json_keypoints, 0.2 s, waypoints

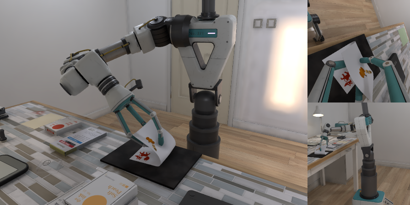R 495 6 842, -5 70 -71, 84 41 35, 0, tips 0 -3 201, 6 5 200, -5 4 201. Base. Camera 1022 288 1168, -83 -46 -32, -48 88 -2
{"arm": {"points": [501.0, -78.2, 926.7, 486.7, 2.3, 838.3, 503.6, 10.5, 845.3], "thumb": [0.0, -2.6, 200.5], "index": [6.2, 5.4, 200.1], "middle": [-5.3, 3.9, 200.9]}, "base": [0.0, 0.0, 0.000]}

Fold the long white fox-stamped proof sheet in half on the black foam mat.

{"arm": {"points": [500.4, -72.0, 912.4, 483.8, 7.3, 822.9, 505.5, 17.8, 831.9], "thumb": [0.0, 9.8, 195.9], "index": [-6.8, -4.2, 194.8], "middle": [8.5, -5.2, 194.6]}, "base": [0.0, 0.7, 0.000]}
